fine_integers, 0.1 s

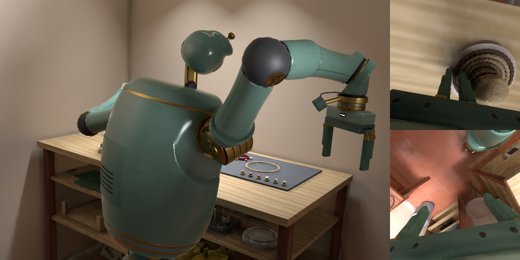R 324 -422 278, 0 0 -100, 0 100 0, 110. L 153 692 46, 0 0 -100, -36 93 0, 14. Base. Camera -490 -1164 565, 46 86 -22, 88 -47 5
32378,-42216,27792,-28,-31409,-23,11000,15257,69214,4555,5749,-30833,6,1424,0,0,0

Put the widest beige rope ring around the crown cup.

32403,-42218,27786,-29,-31407,-27,11000,15281,69221,5020,5747,-30836,-4,2224,0,6,-1
